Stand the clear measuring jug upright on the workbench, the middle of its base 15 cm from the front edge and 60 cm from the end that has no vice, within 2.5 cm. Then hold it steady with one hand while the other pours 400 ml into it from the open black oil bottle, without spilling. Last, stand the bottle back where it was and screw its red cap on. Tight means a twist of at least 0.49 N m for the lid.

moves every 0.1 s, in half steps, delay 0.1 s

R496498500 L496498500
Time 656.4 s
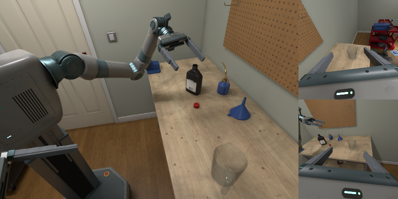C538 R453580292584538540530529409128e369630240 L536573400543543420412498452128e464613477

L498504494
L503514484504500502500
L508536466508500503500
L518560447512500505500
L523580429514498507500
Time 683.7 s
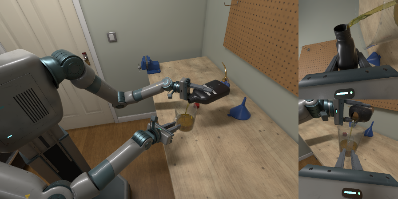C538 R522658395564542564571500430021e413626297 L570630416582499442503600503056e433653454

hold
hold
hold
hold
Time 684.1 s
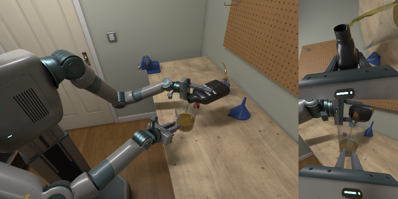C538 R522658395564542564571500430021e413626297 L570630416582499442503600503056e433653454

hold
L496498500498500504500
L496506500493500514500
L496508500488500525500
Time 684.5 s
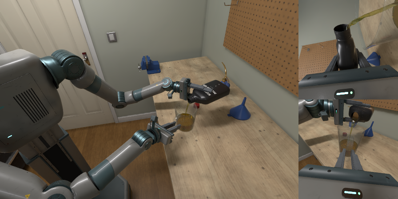C538 R522658395564542564571500430021e413626297 L570630416582500442501600501056e433652455

L494500498486500533500
L492488497481500539500
L488478495481500541500
L486478495479500543500e526468534
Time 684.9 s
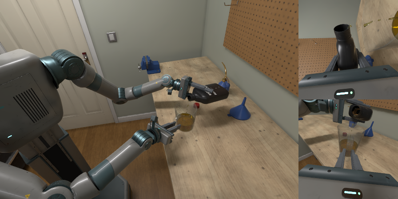C538 R522658395564542564571500429021e413626297 L569630415580513442478597491056e434647462

L482490493479500543500e524474524
L480502493479500543500
L479508491481500541500
L480506493484500533500
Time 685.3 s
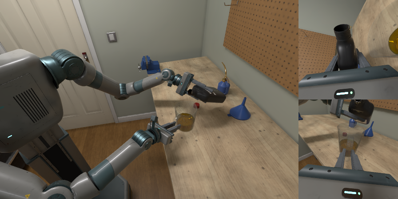C538 R522658395564542564571500429021e413626297 L567631414575526439454586480056e437643466

L486500495
hold
hold
hold
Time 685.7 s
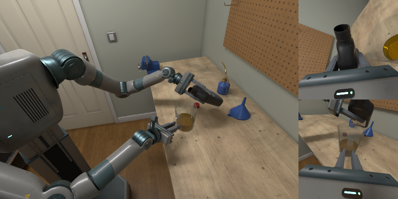C538 R522658395564542564571500429021e413626297 L566631414572530438446581477056e438642468

hold
R496498500500500500540 L498494496500502504500
R494498498500500500540 L502492494497502510500
R487492489500500500540 L509490489493506520500
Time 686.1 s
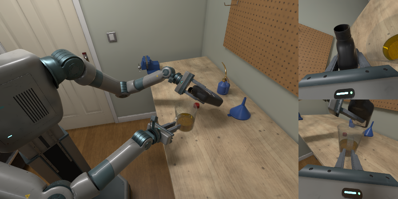C538 R522658395564542564571500429051e413626297 L566631413571532437444579476056e439641468

R474480476500500500515 L513488481490508529500
R453466455 L516484471488510535500
R434452433 L515486463489510539500
R426442415500504500500e452524409 L511486451489510541500
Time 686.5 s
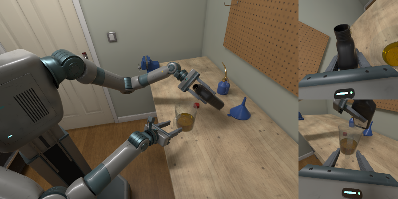C538 R516654389564543564571500429066e408630289 L569630409560540431428565475056e450633470

R431436401500512500500e448524412 L506488434487510541500
R449436392498522504500 L500490412487510541500
R472436386498532506500 L495496391487510539500e577472459
R494438385495540508500 L490500375487510539500e574482447
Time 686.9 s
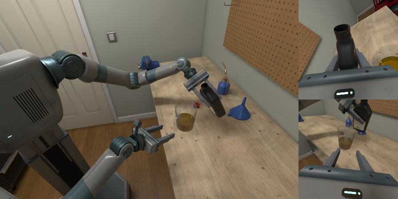C538 R507644371569544557563501422066e399634276 L570629395544549425413543476056e463626468

R508442386495544508540 L483502367487510537500e568492436
R516446389495548508540 L471504366488510533500
R515446391495548508540 L459506367490508529500
R513448393496548506526 L445512372490508525500
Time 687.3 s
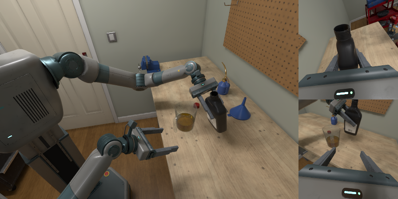C538 R509636352579549536541501409111e397635275 L566631373529551419405521479056e472625458

R511448399496544506500e525466484 L432514377493506522500
R510458418498536506500e533446464 L424516385493506518500e499536450
R508468440498526504500e535436454 L417518388495504516500e491542451
R502482466498516502500e524456470 L413522394495504514500
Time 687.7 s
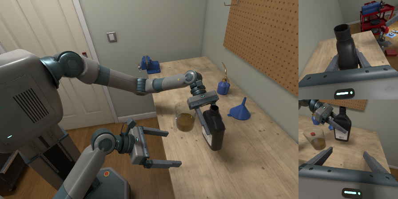C538 R511628338583552517520501402128e401629270 L555634353520551416402509481056e472630450

L413526398495504512500
L420532412495504510500
L433540427
L451548449498502504500
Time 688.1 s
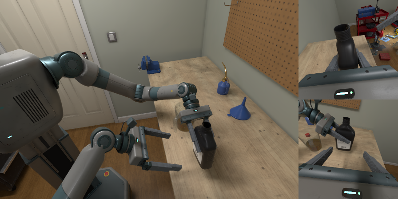C538 R511627336584553514516500401128e402626268 L541640337516550415401502483056e469638444

L468554466500502504500
L481552481
L489544491
L492528495
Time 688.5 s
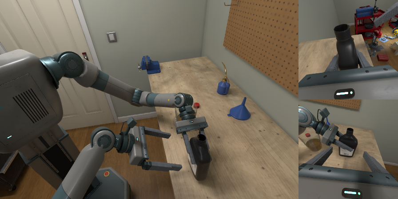C538 R511628336584553514516500401128e403626268 L537649333514550415401500484056e465642441

L494512498500500500540
L496500500500500500540
L496500500500500500540
L498498500500500500512
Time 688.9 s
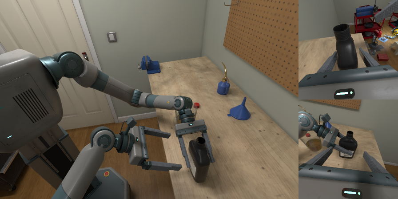C538 R511627336584553514516500401128e402626268 L537651332514550415401500484097e464642441

hold
hold
hold
hold
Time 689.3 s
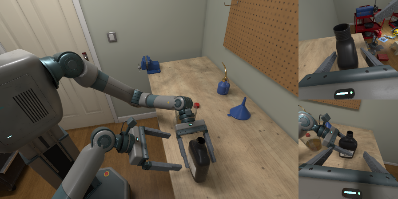C538 R511628336584553514516500401128e402626268 L537651332514550415401500484101e464642441

hold
L496498502
R496498500
hold
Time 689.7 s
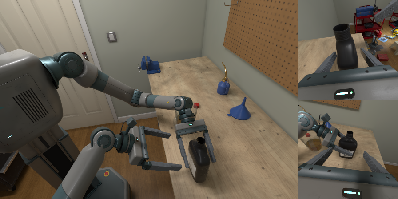C538 R511628336584553514516500401128e402626268 L537651333514550415401500484101e464642441

hold
L495486512
L492472526e499494516
L488448551e497484538
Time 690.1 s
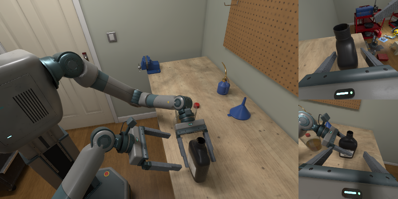C538 R511628336584553514516500401128e402626268 L537650334514550415401500484101e464642443

L483430573
R496496502 L484416593502498500500
L485414601502496502500
L501424606510488505500
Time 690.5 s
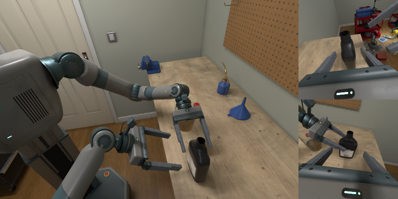C538 R511627336584553514516500401128e403626268 L535638348515551415402500482101e463636454

L517440609517482509500
L535460603525474514500e522432558
L544476595527470516500e527434544
L548488587529468516500e532436532
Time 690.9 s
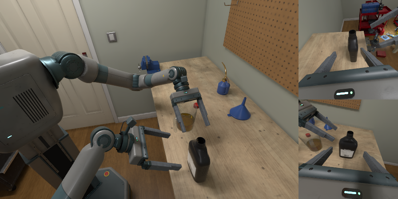C538 R511627336584553514516500401128e402626268 L540630366522561424405496470101e466625465

L550492586531466514500e534432528
L548494585531466514500
L548494587531466514500
L544496589529466516500
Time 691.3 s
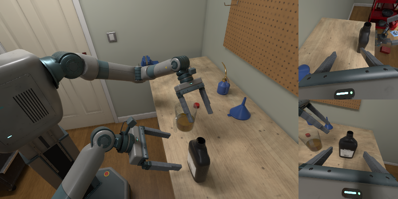C538 R511627336584553514516500401128e402626268 L549629380529576441413495451101e471614470

L542496591529466518470
L536502595527466520500
L532504596527466520500e525444510
L525508600525466520500e520452507
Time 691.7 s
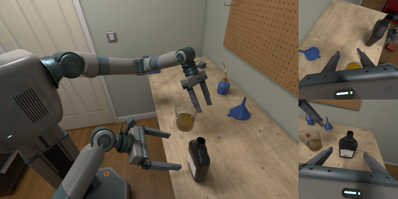C538 R511628336584553514516500401128e402626268 L556630396530587460425496434071e475603473

L521510602523464522500e518456505
L515514605522464524500e516458505
L511518607520464523500e514464505
L505522609518464525500
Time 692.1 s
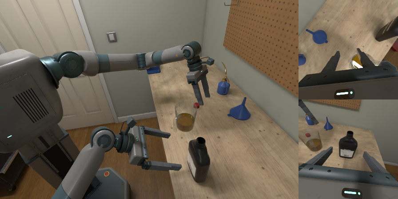C538 R511628336584553514516500401128e402626268 L560632413524594478440496420071e478595475

L503524610516464525500
L499524610516464525500
L499524610516464525500
L497524608516464525500
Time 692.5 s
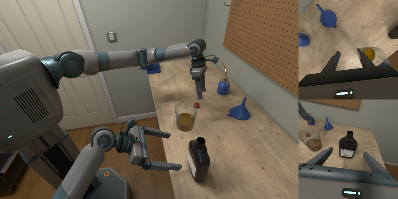C538 R511627336584553514516500401128e402626268 L561637432513599491459497409071e479590476

L497524600514466525500
L496518582513472519500
L496512558509480513500e515482491
L494504532506488506500e508484497
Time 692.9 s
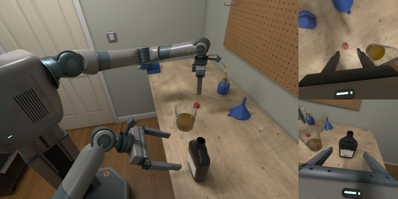C538 R511628336584553514516500401128e402626268 L562641446501600499476499403071e481588475

hold
L494498504
hold
hold
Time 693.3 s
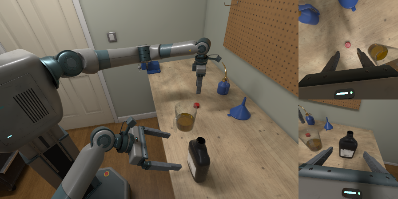C538 R510627336584553514516500401128e402626268 L562641448500600500478500402071e481586475

hold
R510506503e510490501 L496512500
R526516506e518480501 L496532500
R553534512e532466506 L498566502
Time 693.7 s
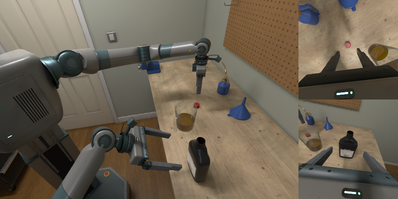C538 R512629336584553514516500401128e403625268 L562643448500600500478500402071e481587475

R575548515500502500500e541458517 L498596502
R581552516e542462525 L498614502
R577548515e538470535 L498616502
R567542513e531482540 L498602502
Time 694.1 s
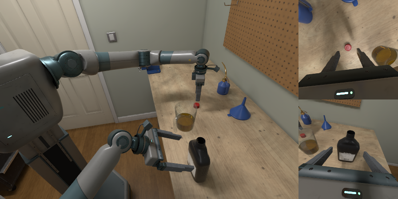C538 R526637339584553513515500401128e410619271 L562661449500600500478500402071e480594473

R561540512e527488546 L496584500
R559540510 L494566500
R559538512 L496552500
R553534510 L496530500
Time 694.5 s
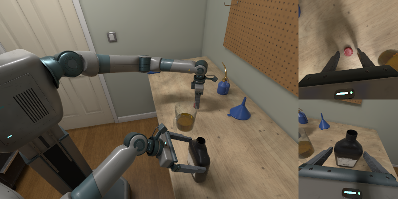C538 R537644340584553513515500401128e414617278 L562674449500600500478500402071e479600470

R541526509
R524514504 L496500500
hold
R500498500
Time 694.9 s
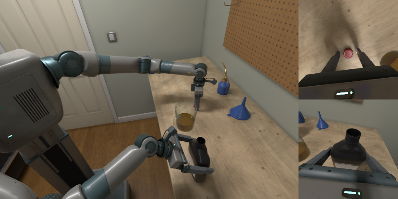C538 R543648341584553513515500401128e416617283 L562676449500600500478500402071e479601470

R498498500500500500460 L496496500500500500460
R498498500500500500460 L496496500500500500460
R496498500500500500460 L498498500500500500460
R496498500500500500490 L498498500500500500490
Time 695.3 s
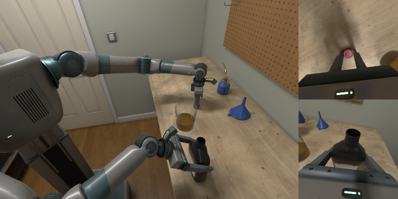C538 R543648341584553513515500401113e416616283 L562676449500600500478500402039e479601470

R496498500500500500490 L496498500500500500490
R496498500500500500490 L496498500500500500490
hold
hold
